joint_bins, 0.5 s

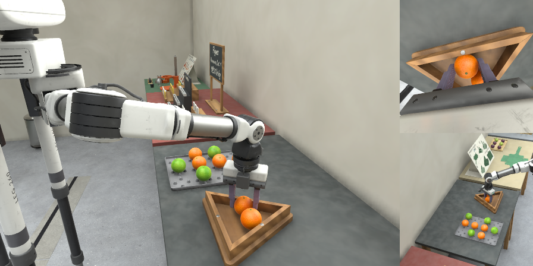R joints 68 102 -106 101 -81 73 -34, 721 -173 851, -1 0 -100, 90 -45 0, 52. Torso joints 633. Base. Camera 516 -804 1325, 13 92 -37, 99 -14 -2

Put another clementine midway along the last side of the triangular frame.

128 129 129 128 129 129 128 160 128 128 128 128
